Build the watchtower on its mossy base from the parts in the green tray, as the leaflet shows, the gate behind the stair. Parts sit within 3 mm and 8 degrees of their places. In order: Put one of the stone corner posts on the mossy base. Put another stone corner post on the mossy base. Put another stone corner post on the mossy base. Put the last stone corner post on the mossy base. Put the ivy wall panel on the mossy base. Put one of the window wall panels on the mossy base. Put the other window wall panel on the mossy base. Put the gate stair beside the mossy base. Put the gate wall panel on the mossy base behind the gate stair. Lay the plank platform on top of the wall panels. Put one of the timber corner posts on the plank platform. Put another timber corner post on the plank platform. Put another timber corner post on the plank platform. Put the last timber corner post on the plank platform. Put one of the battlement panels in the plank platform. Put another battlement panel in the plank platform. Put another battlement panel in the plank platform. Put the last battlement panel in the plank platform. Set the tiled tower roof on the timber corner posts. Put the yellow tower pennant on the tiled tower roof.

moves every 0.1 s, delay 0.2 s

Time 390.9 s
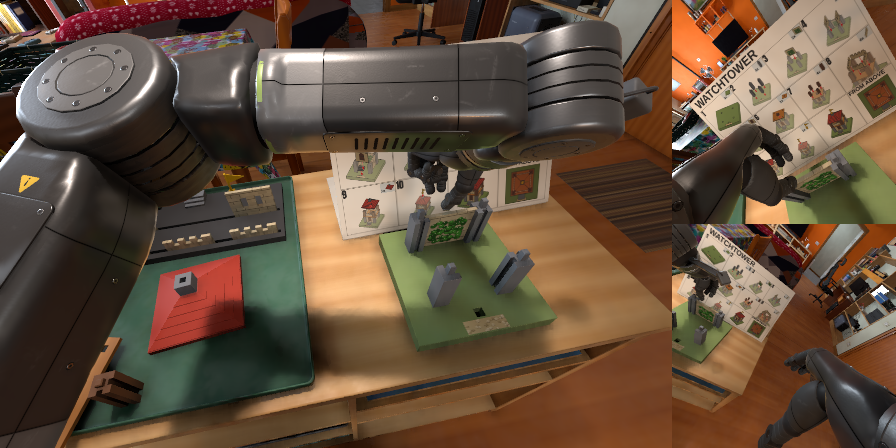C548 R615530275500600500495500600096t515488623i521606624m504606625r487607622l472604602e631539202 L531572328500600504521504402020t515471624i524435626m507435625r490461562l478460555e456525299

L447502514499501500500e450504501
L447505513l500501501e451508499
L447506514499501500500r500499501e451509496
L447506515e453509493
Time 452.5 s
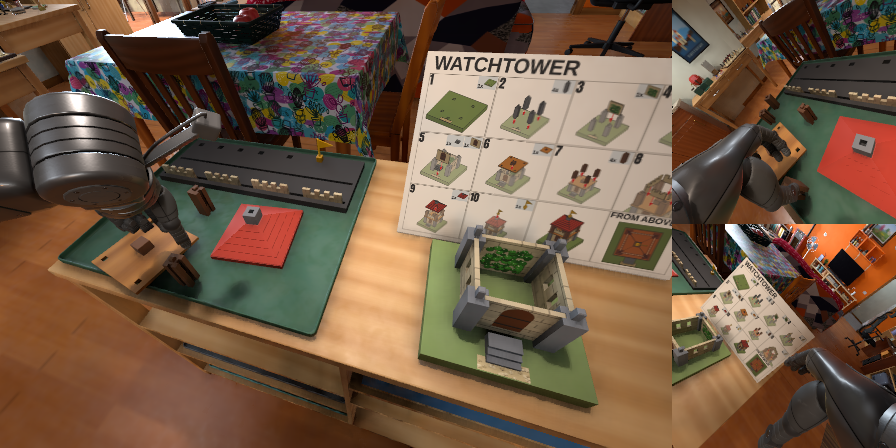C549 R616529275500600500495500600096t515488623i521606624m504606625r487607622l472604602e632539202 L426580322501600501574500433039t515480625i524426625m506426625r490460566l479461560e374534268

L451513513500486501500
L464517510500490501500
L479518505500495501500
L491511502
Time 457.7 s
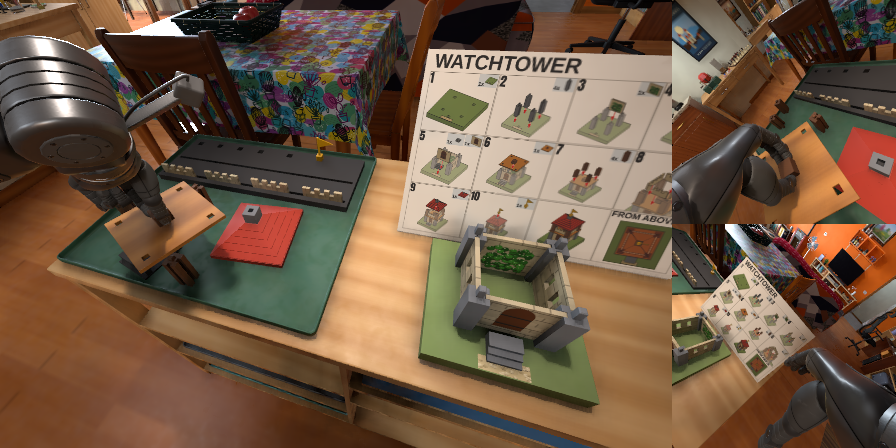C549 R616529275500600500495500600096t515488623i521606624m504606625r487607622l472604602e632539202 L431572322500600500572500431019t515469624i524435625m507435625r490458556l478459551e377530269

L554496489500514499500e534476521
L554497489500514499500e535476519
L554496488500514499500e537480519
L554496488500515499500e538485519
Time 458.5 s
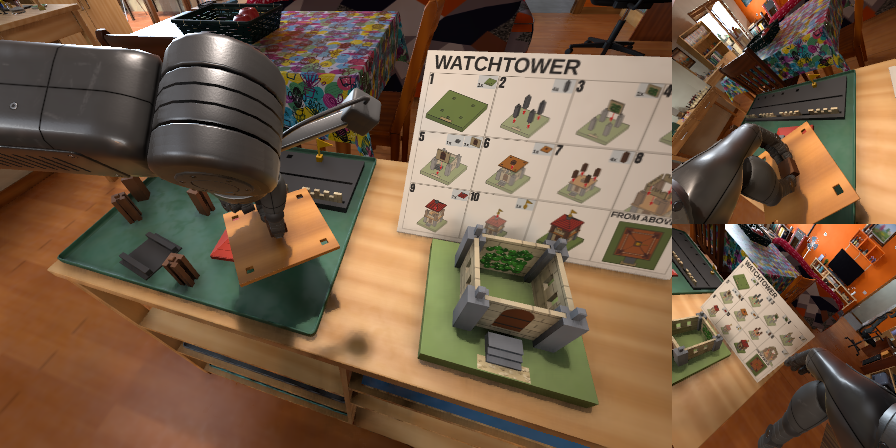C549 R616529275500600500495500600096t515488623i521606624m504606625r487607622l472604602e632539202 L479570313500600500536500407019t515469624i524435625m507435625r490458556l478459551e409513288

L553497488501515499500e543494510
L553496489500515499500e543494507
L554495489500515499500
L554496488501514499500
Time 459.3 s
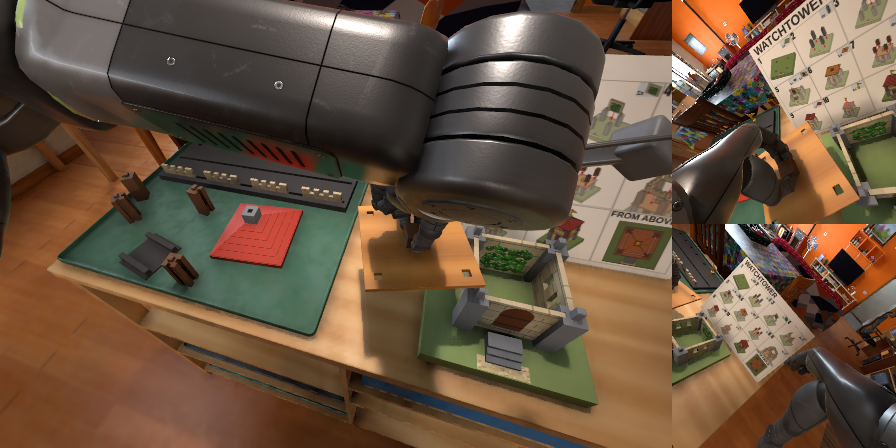C549 R615529275500600500495500600096t515488623i521606624m504606625r487607622l472604602e631539202 L521568304501600501498501400019t515469624i524435625m507435625r490458556l478459551e440510294

L550498489501514499500
L547500490500513499500
L536503492500510499500
L523506494501506499500t502485495i499508497m499509497r500499500l500499500
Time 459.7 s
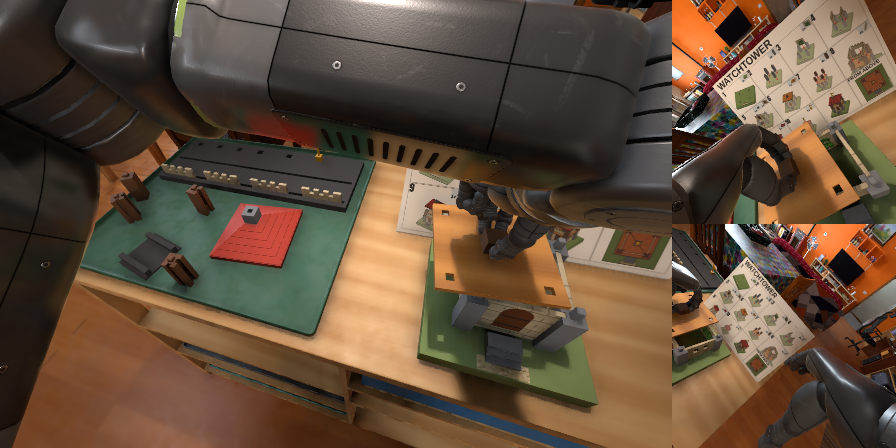C549 R615529275500600500495500600096t515488623i521606624m504606625r487607622l472604602e631539202 L545567299501600500476501403019t515469624i524435625m507435625r490458556l478459551e461513292

L511504497501503499500
hold
hold
hold
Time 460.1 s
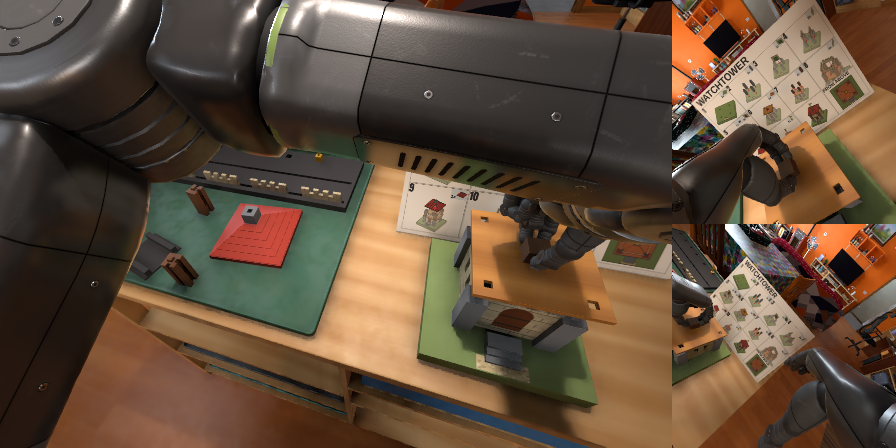C549 R615529275500600500495500600096t515488623i521606624m504606625r487607622l472604602e631539202 L552569298501600501470501405019t516470624i524435625m506436625r490457556l478458551e466515292

hold
hold
L498499499
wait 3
Lm500508497r500502501
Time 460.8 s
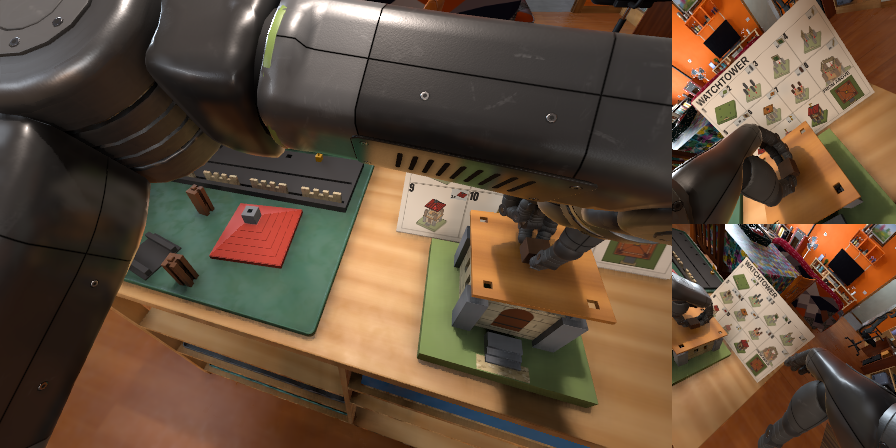C549 R615529275500600500495500600096t515488623i521606624m504606625r487607622l472604602e631539202 L551569298501600501470501405019t516470624i524435625m506436625r490458557l478458551e465515292

hold
hold
Lr500502501
hold
Lr500502501
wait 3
L498499500500501501500
L498500500499501502500
L498500500499501503500
L499500500
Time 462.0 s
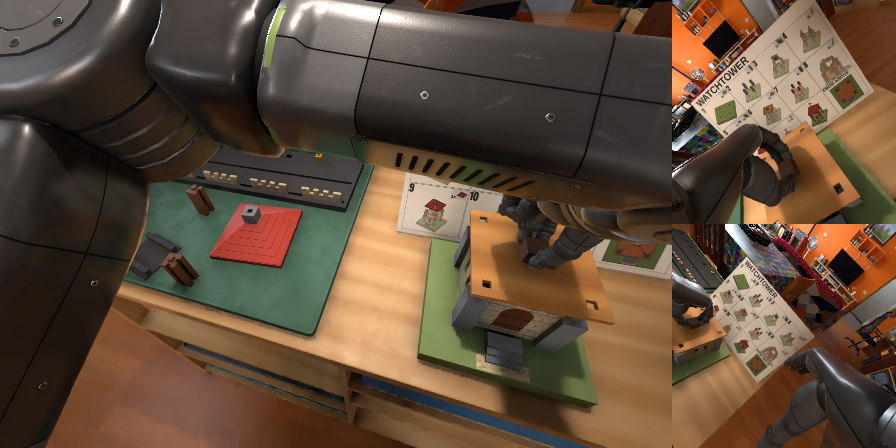C549 R615529275500600500495500600096t515488623i521606624m504606625r487607622l472604602e631539202 L551569298500600500469500405019t516470624i524436625m506436625r490461558l478458551e465515292

L499501500
L499503500
L499504499
L499505499
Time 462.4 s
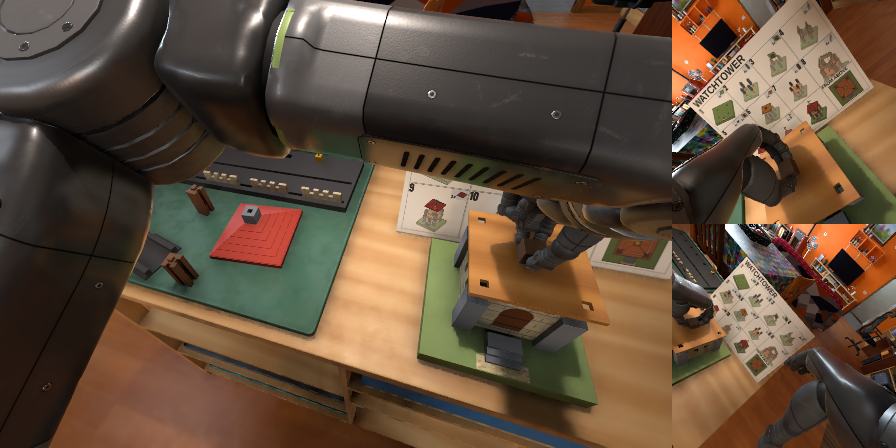C549 R615529275500600500495500600096t515488623i521606624m504606625r487607622l472604602e631539202 L551571299498600500469499405019t516470624i524436625m506436625r490461558l478458551e466516292

L499505499
L499505499
L499504499
L499504499
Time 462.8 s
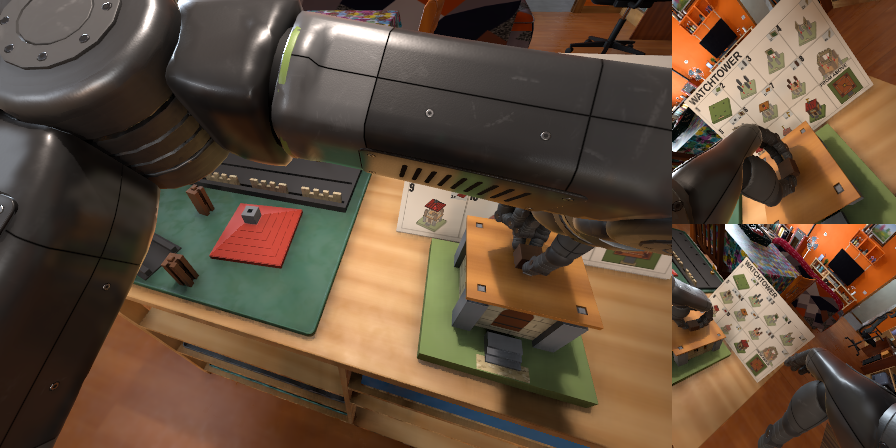C549 R615529275500600500495500600096t515488623i521606624m504606625r487607622l472604602e631539202 L551573298498600500469499405019t516470624i524436625m506436625r490461558l478458551e466517293

L499504499
L499504499
hold
hold
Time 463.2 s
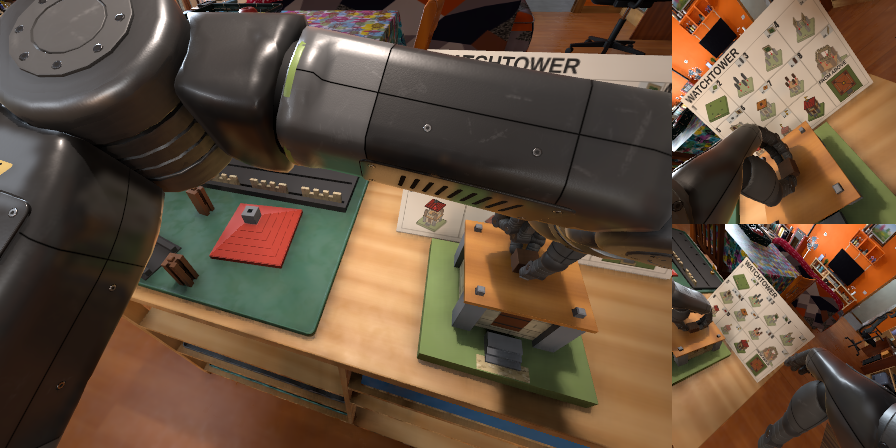C549 R615529275500600500495500600096t515488623i521606624m504606625r487607622l472604602e631539202 L551575298498600500469499405019t516470624i524436625m506436625r490461558l478458551e467518293

L499499500
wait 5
L498498499t501491498i499504499m500504499
Lt500499500i500501500m500501500
L499497499t500501500i500499500m500499500
Lt500501500i500498500m500498500
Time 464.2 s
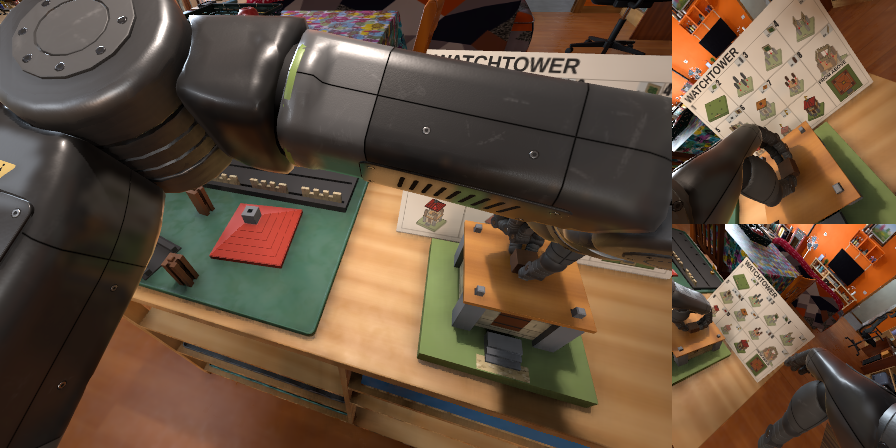C549 R615529275500600500495500600096t515488623i521606624m504606625r487607622l472604602e631539202 L551575299498600500469499405020t516470624i524435625m506435625r490461558l478458551e466518293

L499497499t500502500i500498500m500498500
L498495499t500502500i500497500m500497500
L493485500500502500500t500507500i500494500m500493500r500500502l500501501
L486476501500505500500t500507500r500499505l501502505
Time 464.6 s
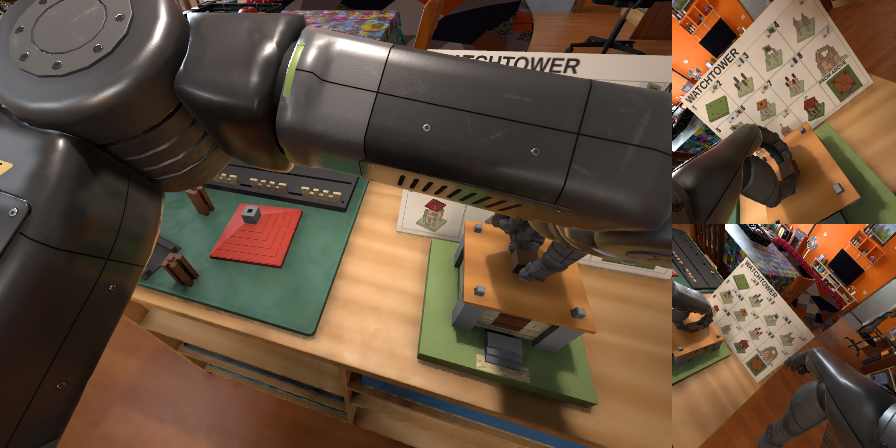C549 R615529275500600500495500600096t515488623i521606624m504606625r487607622l472604602e631539202 L551575298498600500469499405024t516472624i524433625m506433625r490461558l478458551e466518293

L469475503500510499500i500496500l500501503
L453483505499515499500r500500503l501502506
L443493507499519500500r500500502e432507512
L442501507499520500500i500499500r500500502e429513508
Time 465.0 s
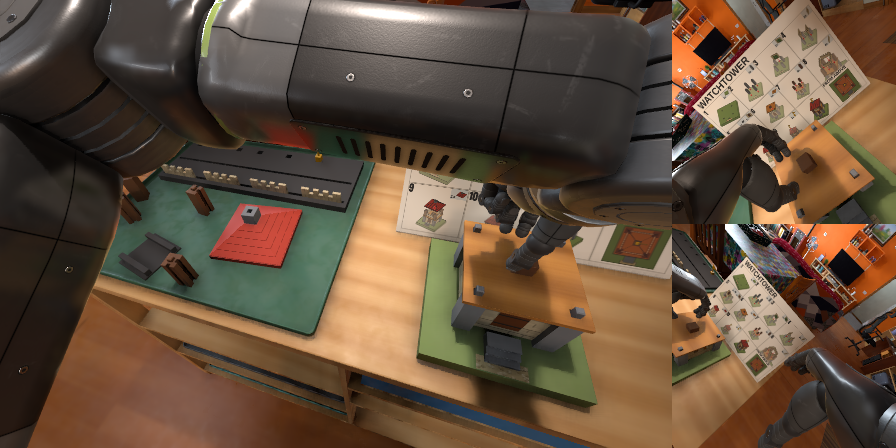C549 R615529275500600500495500600096t515488623i521606624m504606625r487607622l472604602e631539203 L543567300499600500459500409037t515479624i524427625m506427625r490461563l478460555e458516294

L442505506500520500500r500499503l500500502e429518502
L443507505500520500500r500499501e430524497
L442506506499520500500r500499501e431526490
L441507506499520501500e431526483
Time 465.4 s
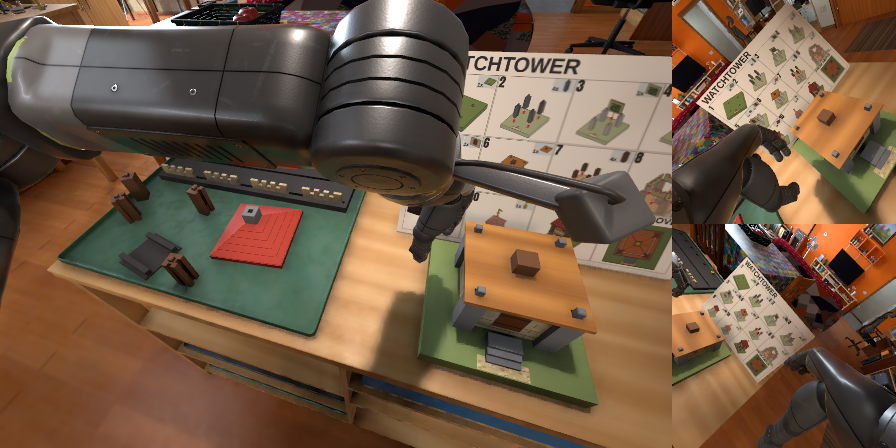C549 R615529275500600500495500600096t515488623i521606624m504606625r487607622l472604602e631539202 L517568303499600500433500426038t515480624i524426625m506427625r490460566l479461559e421523297

L441507507499520501500
L443505506500520500500
L442506506500520500500
L441507506500520500500
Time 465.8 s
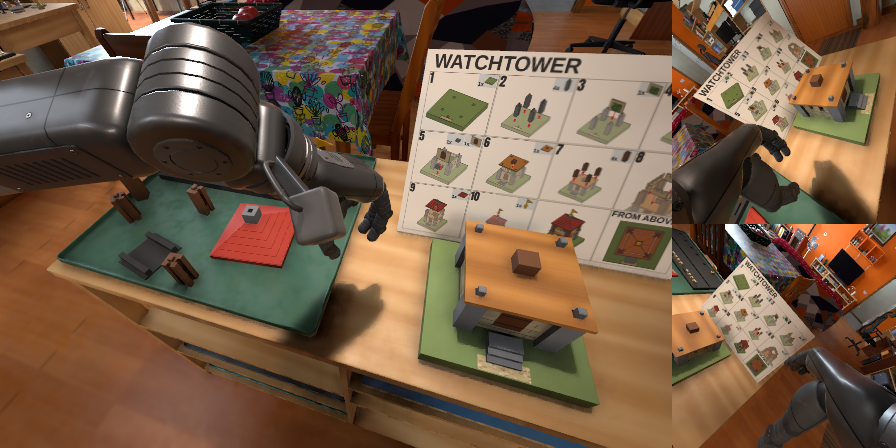C549 R616529275500600500495500600096t515488623i521606624m504606625r487607622l472604602e632539202 L496570305499600500417499445038t515480624i524426625m506427625r490460566l479461559e401531291

L441507507499520500500
L441507507499520500500e467516465
L441507507500520501500
L443507506500520501500
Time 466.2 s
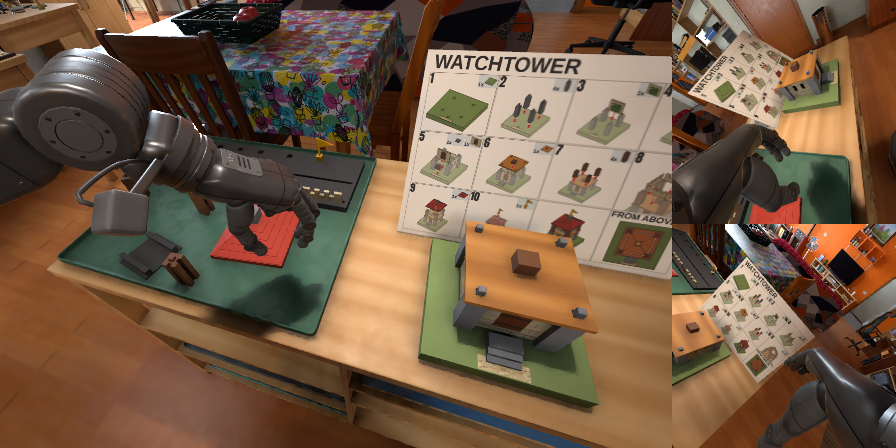C549 R616529275500600500495500600096t515488623i521606624m504606625r487607622l472604602e632539202 L472573308500600499405500470038t515480624i524426625m506427625r490460566l479461559e380542277

L442507507500521501500
L442507507500521500500
L444508506500520500500
L448510505500518501500
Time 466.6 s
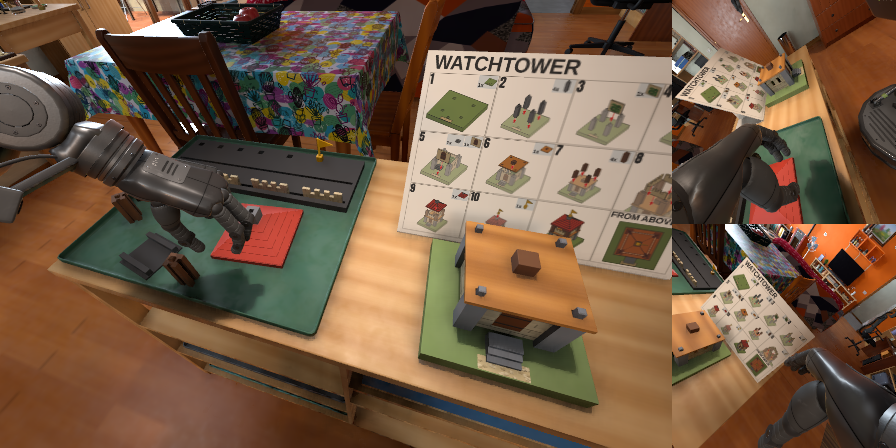C549 R616529275500600500495500600096t515488623i521606624m504606625r487607622l472604602e632539202 L449577311500600500400500498038t515480624i524426625m506427625r490460566l479461559e371547265

L460511504500514501500
L473511503500510501500
L487507501
hold
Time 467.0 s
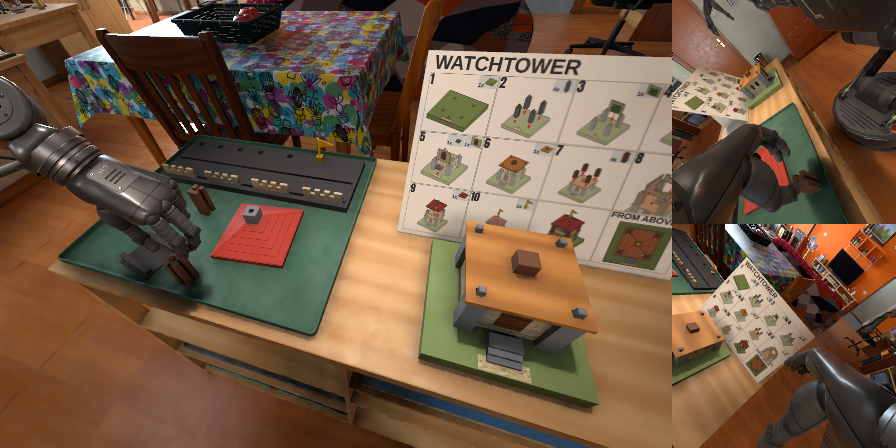C549 R616529275500600500495500600096t515488623i521606624m504606625r487607622l472604602e632539202 L429582313501600500402501522038t515480624i524426625m506427625r490460566l479461559e367550259

hold
L500499500
hold
hold
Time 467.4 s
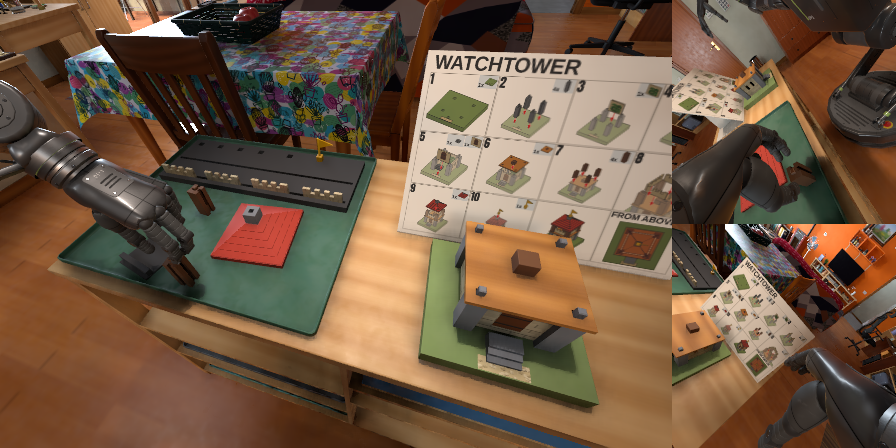C549 R616529275500600500495500600096t515488623i521606624m504606625r487607622l472604602e632539202 L428582314500600500403500523038t515480624i524426625m506427625r490460566l479461559e367550259

L500499499
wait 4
L501499499
hold
hold
hold
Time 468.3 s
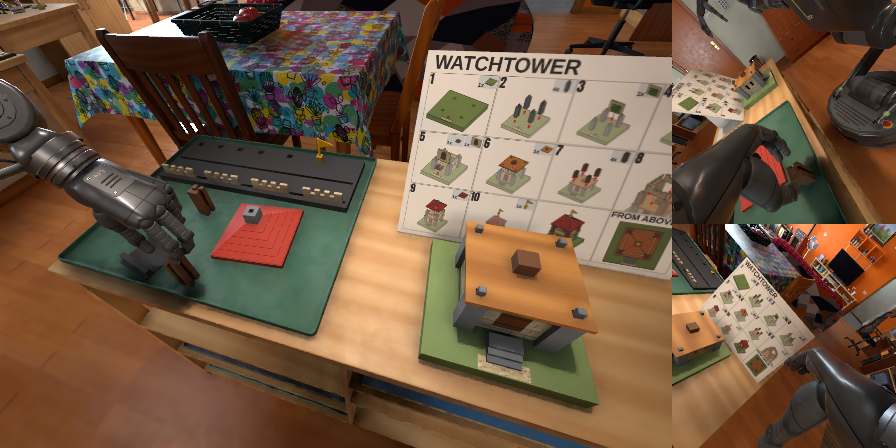C549 R616529275500600500495500600096t515488623i521606624m504606625r487607622l472604602e632539202 L428582314500600500403500523038t515480624i524426625m506427625r490460566l479461559e367550259

L501509499
L502519498
L501524498
L500520499e499500498
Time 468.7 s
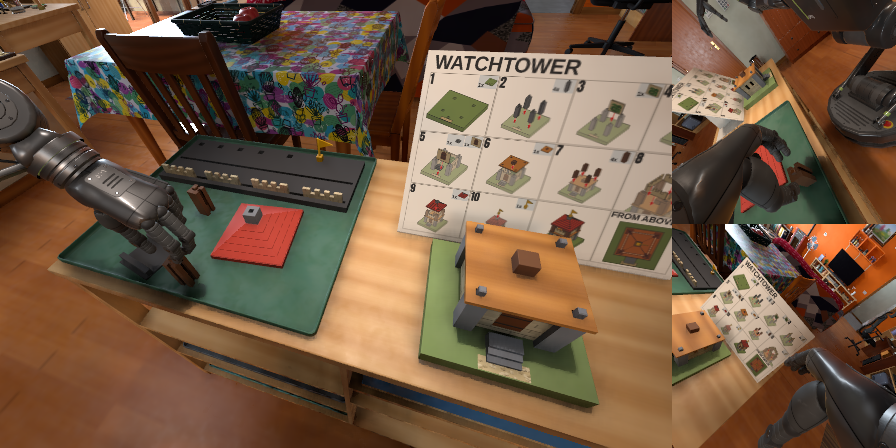C549 R616529275500600500495500600096t515488623i521606624m504606625r487607622l472604602e632539202 L429585314500600500403500523038t515480624i524426625m506427625r490460566l479461559e367551259

L499512499
hold
hold
hold
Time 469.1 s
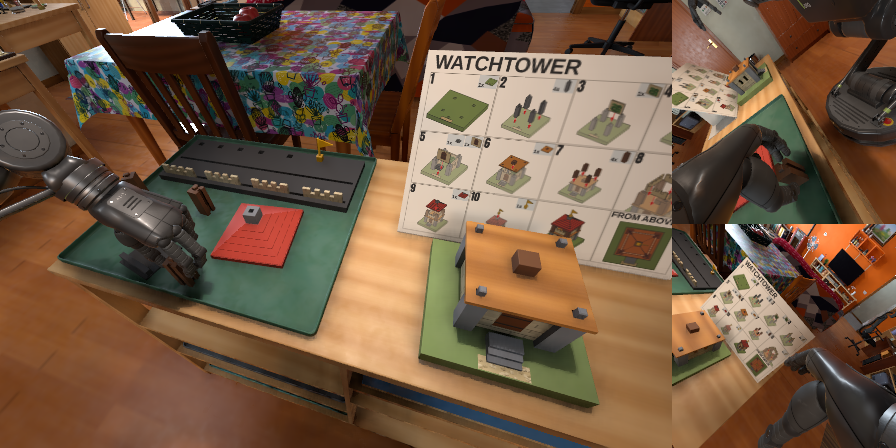C549 R616529275500600500495500600096t515488623i521606624m504606625r487607622l472604602e632539202 L429592313500600500403500523038t515480624i524426625m506427625r490460566l479461559e367551258

L500499500t500495500i500504500m500505500
Lt500489500i500510500m500511500
Lt500489500i500511500m500512500
L500499499t500496500i500505500m500501500
Lt500496499i499500500m500501499
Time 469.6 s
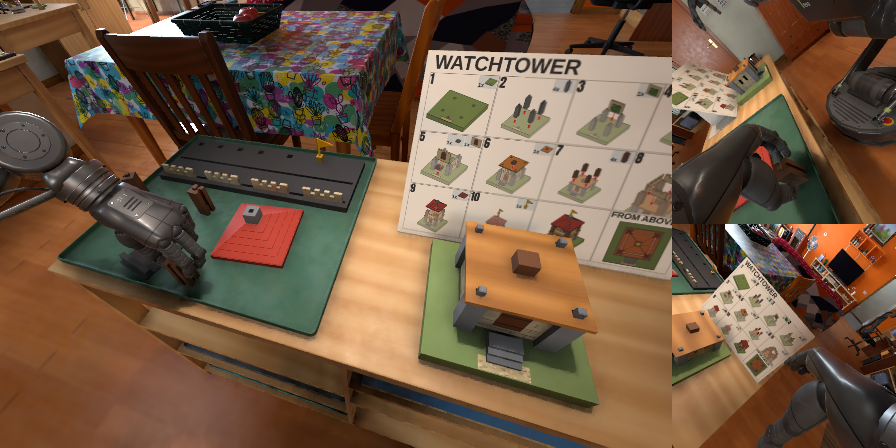C549 R616529275500600500495500600096t515488623i521606624m504606625r487607622l472604602e632539202 L429592313500600500403500523030t515475624i524430625m506431625r490460566l479461559e367551258

Lt501489497i499502499m500504498r500500497l500500498
Lt501483495i499506498m499509497l501500497
Lt501485495i499508498
L500496499t501484495i499509498m499510497r500500497l501499497
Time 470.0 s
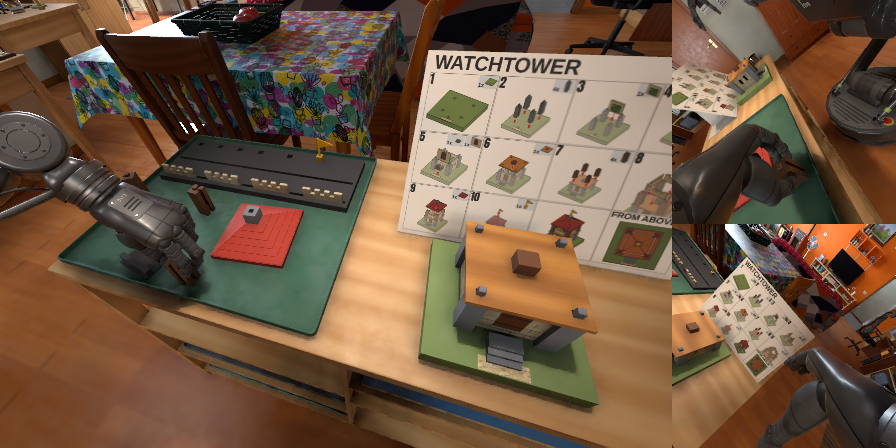C549 R616529275500600500495500600096t515488623i521606624m504606625r487607622l472604602e632539202 L429592313500600500403500523021t516470624i524434625m507435625r490460565l479461559e367551258

L500490499
L500486499r499500497l500500498
L499486499r499500497l500500498
L499489499
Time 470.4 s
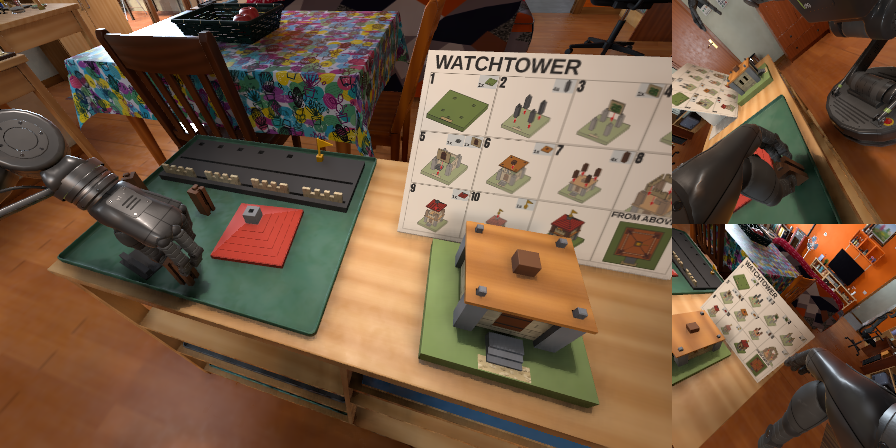C549 R616529275500600500495500600096t515488623i521606624m504606625r487607622l472604602e632539202 L429591313500600500403500523019t516469624i523435625m506436625r491460561l479460555e367551258

Lr500499497l500499498
hold
hold
L515495500t500484495r500499499l500499499
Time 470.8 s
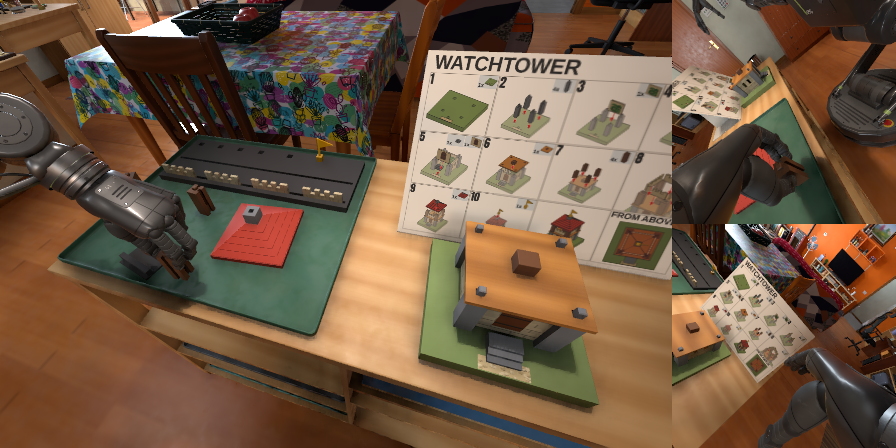C549 R616529275500600500495500600096t515488623i521606624m504606625r487607622l472604602e632539202 L429587313500600500403500523019t516469624i523435625m506436625r490460558l479460553e367550258

L531490500500501500500
L546486500500502499500
L552485500r500499499l500500499
L556484499500502499500e523492534
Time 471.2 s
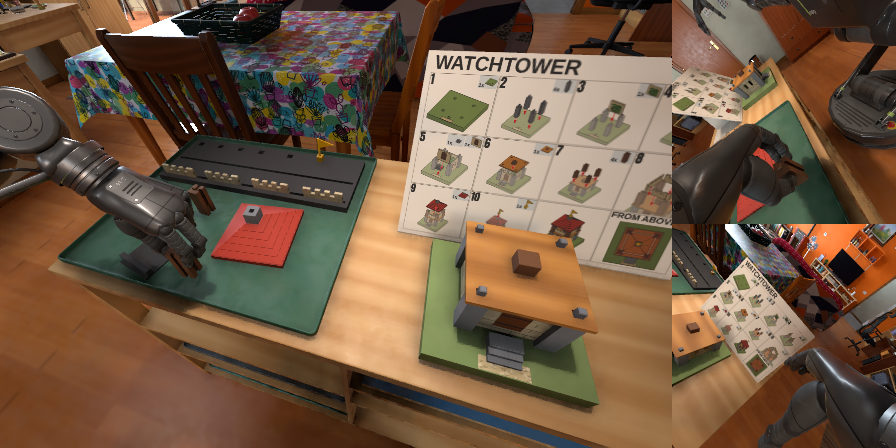C549 R616529275500600500495500600096t515488623i521606624m504606625r487607622l472604602e632539202 L435585313500600500403500523019t515469624i523435625m506436625r490459557l478458552e369550262

L557484499e527489535
L556483499500502500500e530489535
L557483500e534490535
L556484500500502499500e536490533
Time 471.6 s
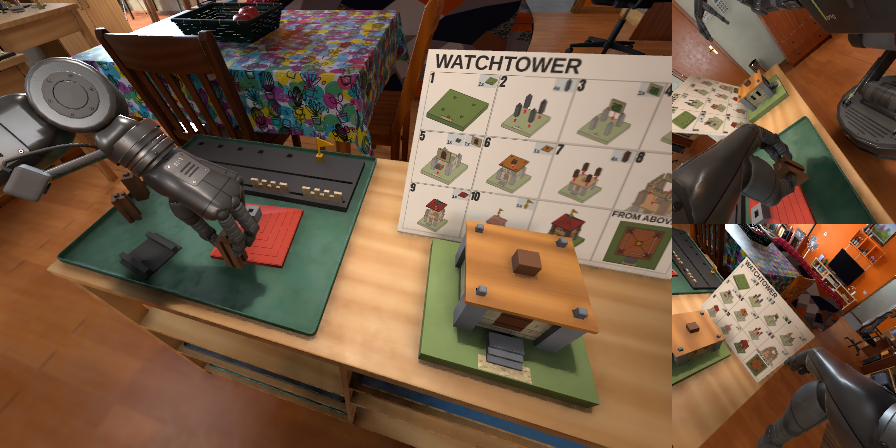C549 R616529275500600500495500600096t515488623i521606624m504606625r487607622l472604602e632539202 L457579313500600499403501526019t515469624i523435625m506436625r490458556l478458551e377547274

L555484500e538489530
L555484500501502499500e541489528
L555483500501502499500e544488526
L556484499e546488523
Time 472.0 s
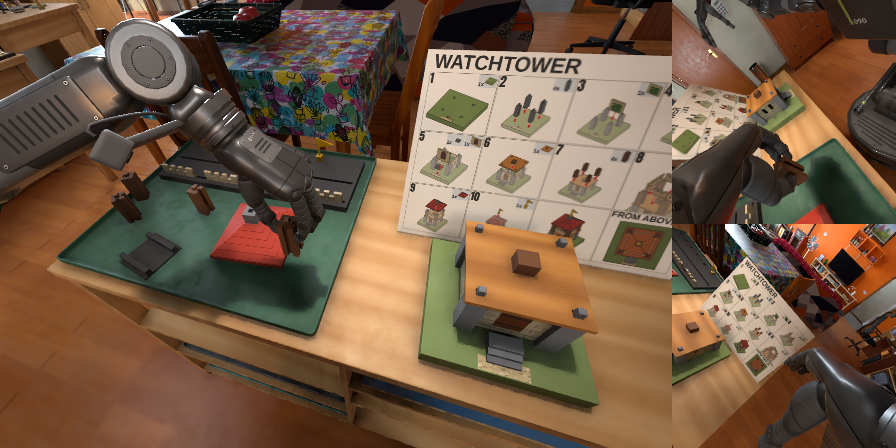C549 R616529275500600500495500600096t515488623i521606624m504606625r487607622l472604602e632539202 L480573314501600499404501528019t515469624i523435625m506436625r490458556l478458551e392543288

L556485499500502499500e548488520
L555483499e549487516
L554484500500502499500e552488513
L555484500e553488509
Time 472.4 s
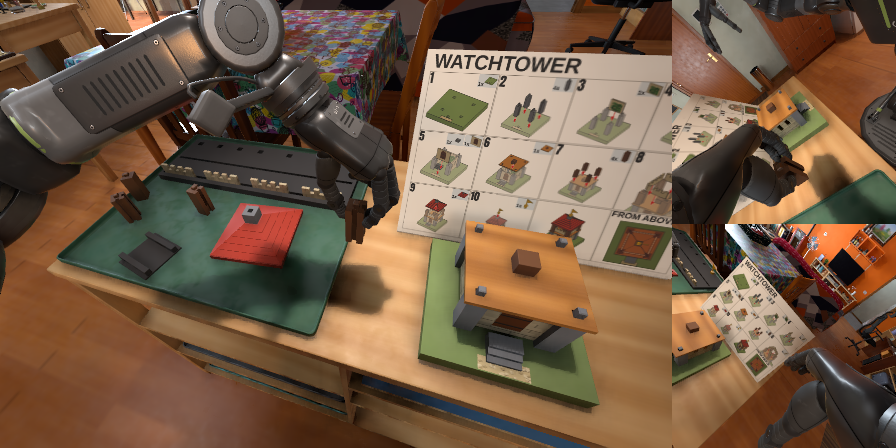C549 R616529275500600500495500600096t515488623i521606624m504606625r487607622l472604602e632539202 L506566314501600499405501531019t515469624i523435625m506436625r490458556l478458551e416536299

L556485500501502499500e557489506
L554488499e554492502
L549494499501501499500e552495500
L536503500501501499500e538501499
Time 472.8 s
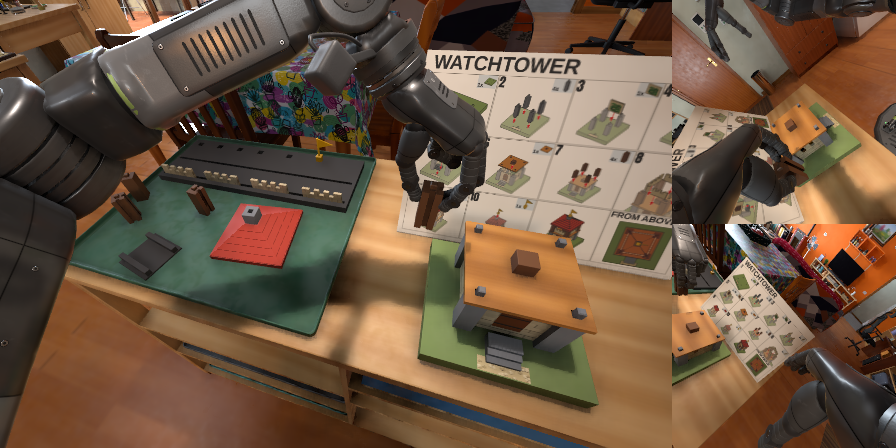C549 R616529275500600500495500600096t515488623i521606624m504606625r487607622l472604602e631539202 L527560314501600499406502533019t515469624i523435625m506436625r490458556l478458551e433532302

L522511500e523507500
L508509500e508505500
L501504499500500499500
hold
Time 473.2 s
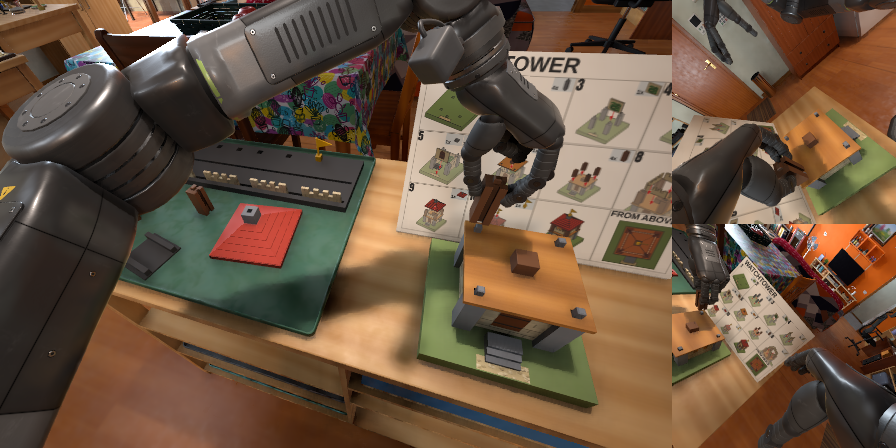C549 R615529275500600500495500600096t515488623i521606624m504606625r487607622l472604602e631539202 L543562314502600499406502535019t515469624i523435625m506436625r490458556l478458551e449532302

hold
hold
Lm500509496r499502501
hold
hold
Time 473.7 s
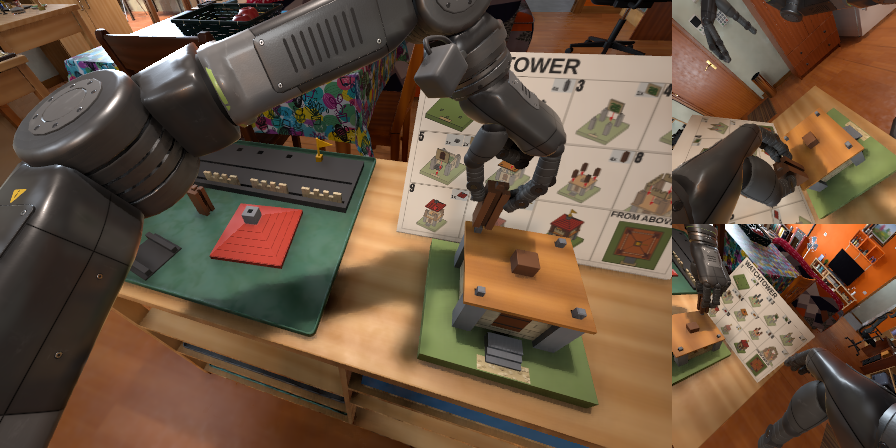C549 R615529275500600500495500600096t515488623i521606624m504606625r487607622l472604602e631539202 L543563314502600499406502535019t515469624i523435625m506436625r490458556l478458551e449532302

Lr500502501
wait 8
L498498499
hold
hold
